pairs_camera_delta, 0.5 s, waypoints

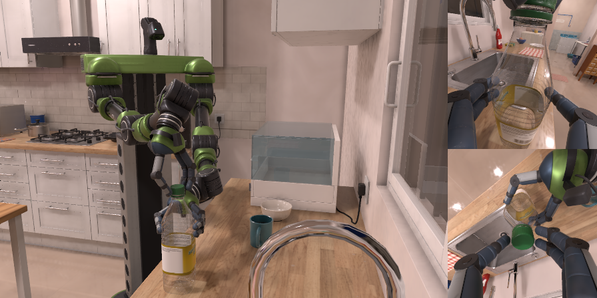R -117 96 913, 19 98 5, 67 -17 73, 39, tips 0 -28 145, 12 29 147, -12 28 147. L -117 205 939, -1 45 -89, -100 0 1, 73, tips 0 45 145, 12 -45 146, -12 -46 146. Camera 558, 0 -98 -21

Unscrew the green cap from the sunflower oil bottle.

R: position x=+0 y=-1 z=-1 rotation rx=-0.4 ry=+15.5 rz=+4.0 grip=-17 thumb thumb_x=+0 thumb_y=+10 thumb_z=-1 index index_x=+0 index_y=-10 index_z=-1 middle middle_x=+0 middle_y=-10 middle_z=-1 | L: position x=+0 y=+0 z=+0 rotation rx=+0.4 ry=+0.5 rz=-0.4 grip=-14 thumb thumb_x=+0 thumb_y=-29 thumb_z=-6 index index_x=+0 index_y=+25 index_z=-3 middle middle_x=+0 middle_y=+25 middle_z=-3
